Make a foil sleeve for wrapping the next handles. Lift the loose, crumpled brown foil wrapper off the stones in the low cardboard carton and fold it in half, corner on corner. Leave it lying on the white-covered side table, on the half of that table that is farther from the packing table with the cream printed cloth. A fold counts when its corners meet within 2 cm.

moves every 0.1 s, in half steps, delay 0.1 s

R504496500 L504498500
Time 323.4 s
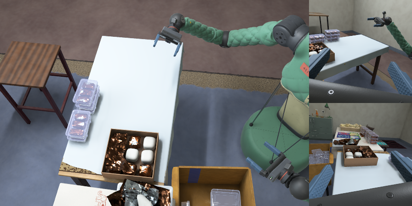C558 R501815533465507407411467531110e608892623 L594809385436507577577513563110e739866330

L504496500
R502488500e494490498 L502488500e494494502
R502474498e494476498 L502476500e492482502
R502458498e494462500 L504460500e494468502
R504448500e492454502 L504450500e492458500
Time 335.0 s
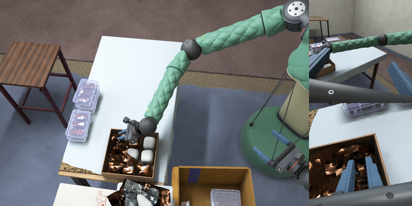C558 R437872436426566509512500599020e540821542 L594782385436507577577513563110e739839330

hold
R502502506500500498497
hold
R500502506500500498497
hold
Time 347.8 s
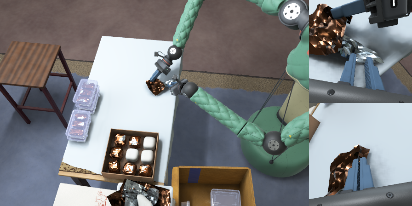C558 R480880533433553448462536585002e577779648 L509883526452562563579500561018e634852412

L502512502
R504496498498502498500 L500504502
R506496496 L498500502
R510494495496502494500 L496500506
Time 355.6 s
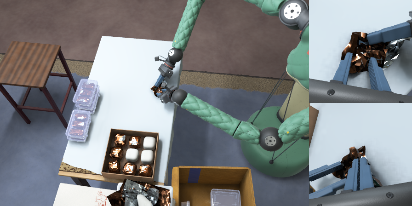C558 R488884525445560442471551581002e575781646 L493885514451564560577500564032e628844414

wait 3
R504498500500500500490
R504496500500500500510
R504496500500500500506
R502496502500500500509
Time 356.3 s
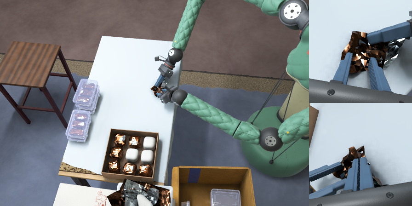C558 R488884525445560442471551581002e575781646 L493885514451564560577500564032e628844414

R502494502
R504490502500500502513
R508486502
R510480505500500500500
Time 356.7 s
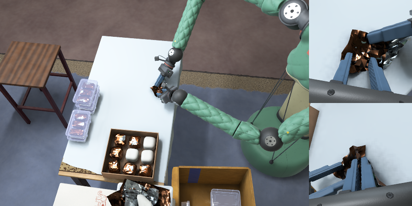C558 R488884525445560442471551581012e576781646 L493885514451564560577500564032e628844414

R511470509
R515462513500502498500
R519460517496506496500
R523460521494510492509
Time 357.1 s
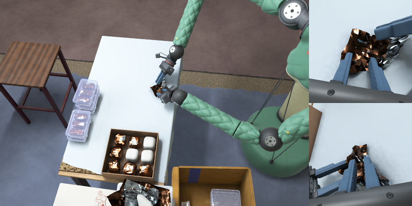C558 R490879527445561443472551581015e578777649 L493885514451564559577500564032e628844414

R525464526491514483500
R528466528489518479507
R528470530487522477500
R530474532485524475504e525482518 Le495498516
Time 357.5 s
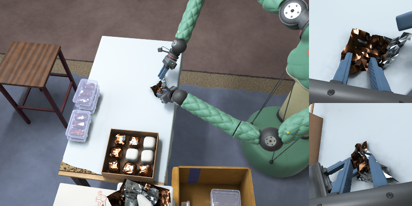C558 R494871532446563444485558580031e583770653 L493885514451564559577500564032e628844414

R530480532484526473500e523488515
R528484532484526473503 L502500498
R526494532483526475500
R522502529483526477500
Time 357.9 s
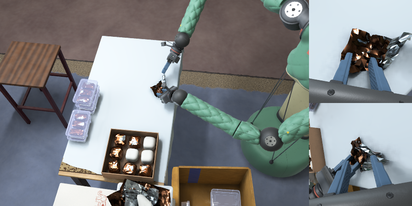C558 R499867539448567447511567573038e590765658 L493885514451564559577500564032e628845414

R520506529483526475500
R518504529485524477504
R518504527485522479500
R517504521487518483500
